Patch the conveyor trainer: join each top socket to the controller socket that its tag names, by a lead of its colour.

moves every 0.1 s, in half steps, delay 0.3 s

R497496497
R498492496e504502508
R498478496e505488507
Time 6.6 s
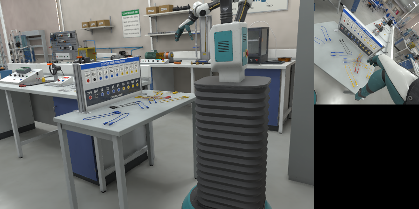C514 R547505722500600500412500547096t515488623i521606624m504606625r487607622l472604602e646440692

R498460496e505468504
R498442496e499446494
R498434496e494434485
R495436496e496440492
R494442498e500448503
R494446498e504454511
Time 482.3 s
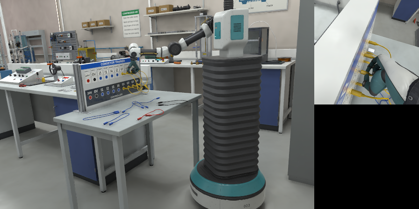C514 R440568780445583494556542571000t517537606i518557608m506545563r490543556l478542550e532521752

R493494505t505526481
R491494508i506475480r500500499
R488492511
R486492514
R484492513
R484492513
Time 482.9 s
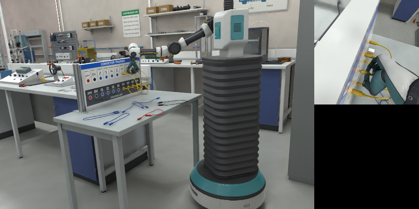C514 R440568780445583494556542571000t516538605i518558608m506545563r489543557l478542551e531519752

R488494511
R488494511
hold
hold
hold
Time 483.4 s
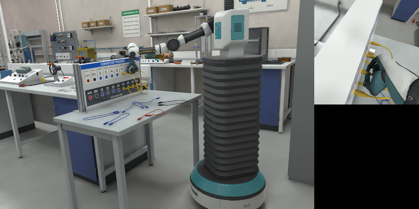C514 R438567781445584494557542571000t515539605i518558608m506545563r490543556l478542551e528513752

R494494508
R499496504
R504498501
R508498499
R510498498
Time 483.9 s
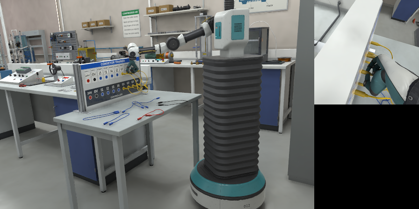C514 R438567781445583495557542571000t514539605i518558608m506545563r490543556l478542551e528512752

hold
hold
hold
R506498499t503514492i503485492
R504498501t499500500i500499500
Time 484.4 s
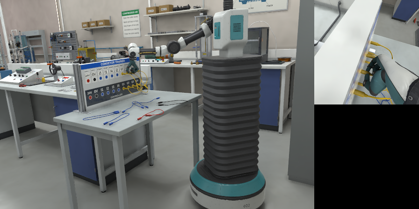C514 R438567781445583495556542571000t516538605i518558608m506545563r490543556l478542551e530518752

Rt500498500i500502500
R504498501t500496500i500504500
R507494501t500494500i499506500m500499503r500499502l500499501
R512488502t501494501i499507500m500499507r500497503l500498504
R517480504t501496501i499507500m500498508r500498506l500499503
R521472506i499506499m500499507r500499504l501499505
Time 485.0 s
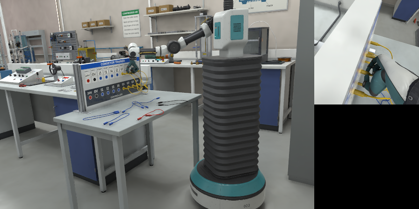C514 R438567780445583494556542571001t516536606i518559608m506545563r490543556l478542551e530518752

R527468501510496498500t501500500m500500505r500500503
R533466488518494497500i500499500r500500502l500500503
R551460472528496491500i500497500r500500502l500500502
R565458460531498487500r500500502l500500502
R576474441527498483500i500498500r500500502
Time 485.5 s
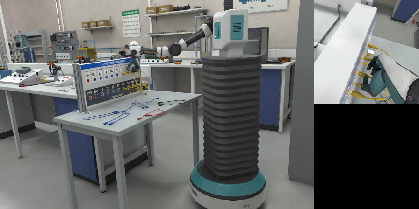C514 R442563782445583496556541572010t517530606i517567607m506543573r490540562l479540557e533523754

R580502426518494481500r500500502
R577536426511490480500l501499501
R572562442508486481500
R554574477508480486500
R539576503509474492500
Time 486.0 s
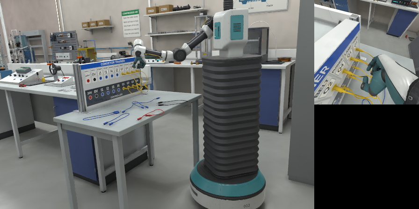C514 R456558772454588511556520580008t517530606i518564608m506543574r490540565l478540559e541534745

R532580511505468494500
R538586500499464489500
R550586486494466482500
R559580478494470479500
R553566479494476479500
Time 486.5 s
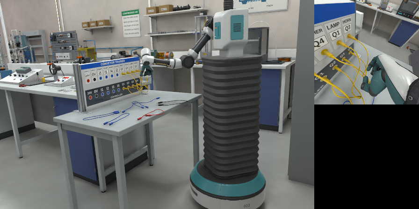C514 R469575766462592510543508590008t517530606i518564608m506543574r490540566l479539560e554547742

R542550483494482485500
R523526490496490492500
R512510494
hold
R501496498500500500500
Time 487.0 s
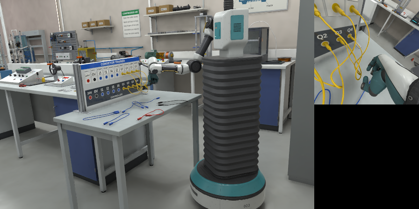C514 R480593762475597498522508597008t517530606i518564608m506543574r490540566l479539560e567555744

hold
B503502504
B510506514
B519513529
B529519544
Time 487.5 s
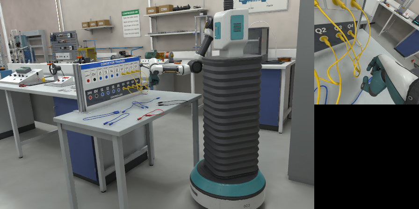C514 R481595762476597496520509598008t517530606i518564608m506543574r490540566l479539560e568556744

B536525554
B541528561
B542529563
B540528561
B535525554
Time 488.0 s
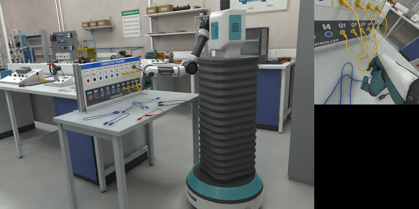C514 R466595730477597493507509599008t517530606i518564608m506543574r490540566l479539560e556556727

B528519543
B519512529
B508505513
hold
hold
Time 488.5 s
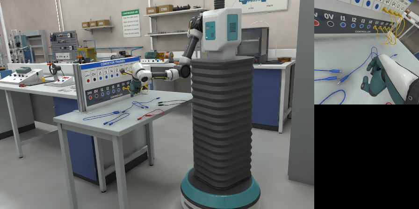C514 R451595682479597489488508599008t517530606i518564608m506543574r490540566l479539560e540556696

hold
hold
hold
hold
R503498500
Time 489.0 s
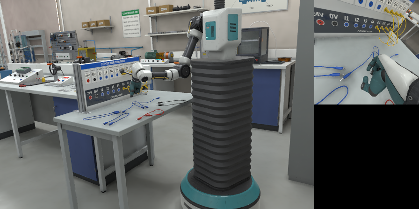C514 R451595681478597488487509599008t517530606i518564608m506543574r490540566l479539560e538556692

hold
hold
hold
hold
R500498503495496506500
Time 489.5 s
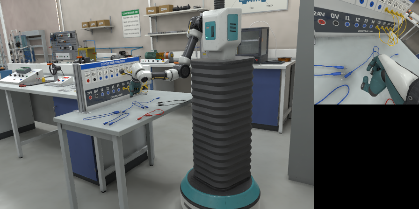C514 R450595680479597489487509599008t517530606i518564608m506543574r490540566l479539560e538556692

R497502507493492512500
R493506515486486520500
R491508518483480525500
R489510520483476527500
R489514517483472527500
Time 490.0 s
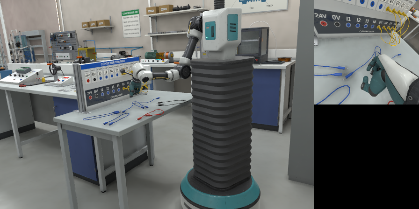C514 R450596681475596485483511598008t517530606i518564608m506543574r490540566l479539560e539557694

R489516514484468526500
R490516512487466526500
R490514510495464522500
R491514508501462518500
R489508504507462516500
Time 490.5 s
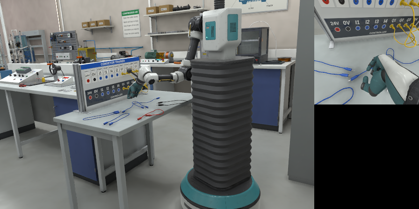C514 R446599684461585465459518589008t517530606i518564608m506543574r490540566l479539560e548563708

R490504500514462514500
R487504494521464509500
R486512492522468505500
R486526489518474499500
R490536490514482496500
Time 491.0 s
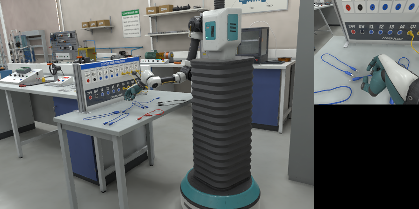C514 R443602685462582457432507573008t517530606i518564608m506543574r490540566l479539560e553564719

R495528493509490495500
hold
hold
hold
R500498500500486500500
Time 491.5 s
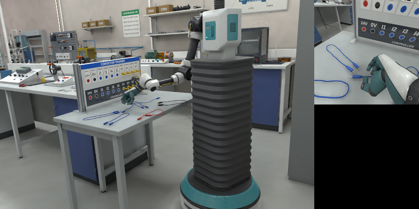C514 R441608684470587461421500561008t517530606i518564608m506543574r490540566l479539560e550563718

R497498500500474500500
R495496503500466500500
R495496503499466502500
R495494503499464502500
R496496502500466500500
R498496499500476500500
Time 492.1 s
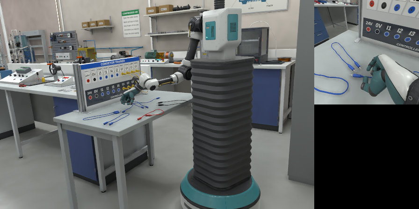C514 R440609684476588458413500550008t517530606i518564608m506543574r490540566l479539560e549563721

R501496498
hold
hold
hold
R500510490500502500500
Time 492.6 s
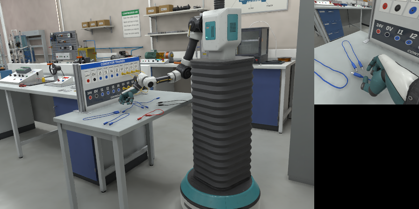C514 R440608684486587453404500529008t517530606i518564608m506543574r490540566l479539560e546561728

R501522480
R500534472500504500500
R500538472
R498536478
R498534483
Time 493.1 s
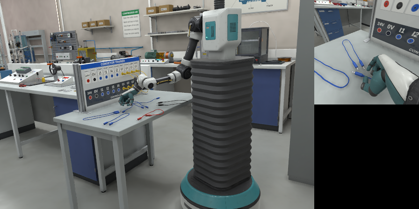C514 R440611682485587454405500530008t517530606i518564608m506543574r490540566l479539560e546562726

R499524489
R501518493
hold
R501502498
hold
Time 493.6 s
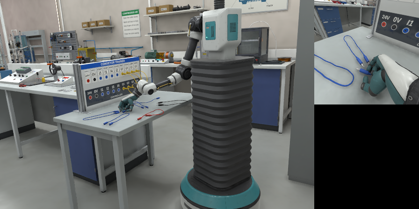C514 R439620678485587454405500531008t517530606i518564608m506543574r490540566l479539560e545562718

hold
Rt500504500i501495500
hold
hold
R503502500t499503500i500495500
hold
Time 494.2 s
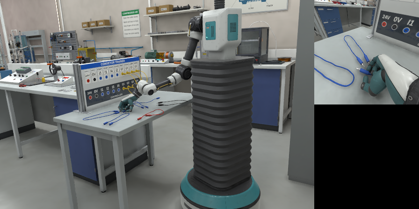C514 R439620678484587454405500531005t518532606i518561608m506543574r490540566l479539560e545562718

Rt500499500i500499500
Rt500505498i501494497m500500498r500501498l500501498
Rt501510495i502489494m500500497r500500497l501500497
Rt501512494i502488493m500500497l501500497
R503502500i502489494m500500497r500500497l501500497
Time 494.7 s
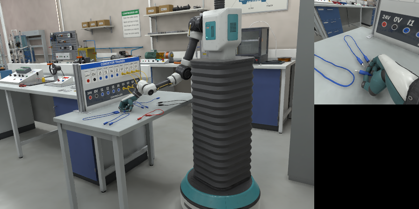C514 R439620677484587454405500531002t518534606i518558608m506543574r490540566l479539560e545562718

Ri502489494m500500497r500500497
Rm500500497l500500498
Rm500500497r500500497l500500498
hold
Rm500500497r500501497l500501498
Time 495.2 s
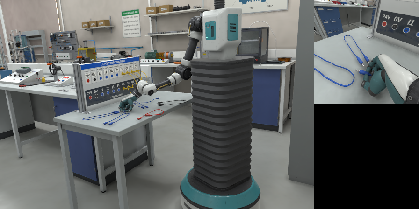C514 R439620677484587454405500531000t518535605i519556607m506544569r490540561l479539555e545562717

hold
hold
R503494500m500501498r500501499l500501498
R503488500
R503476500t500509496i500490495
R500462500500502500500t500506497i499494497m500501499r499501499l500501499
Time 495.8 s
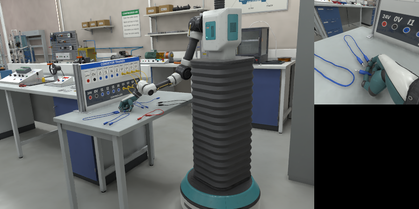C514 R439620677485587454405500531000t518535605i520556607m506544565r490541558l479540553e545562717

R500444503497506503500t500504498i500495498
R501428506496510505500r499501499
R505410517493520505500t501505498r500501499
R506398531492528504500
R509408543493536499500i501494497
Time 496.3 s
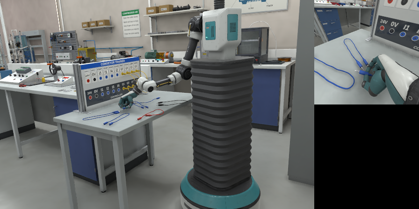C514 R439612678483587453406499534001t517535606i519556608m506545563r490542556l478542551e546562719

R508432550494540495500t501507496i502493496
R510460552495542491500t501509496i502492496
R508478550494542488500t501510495i502491495
R508488548494540488500t501511495i501490494
R506494546493540489500t501512494i501489493
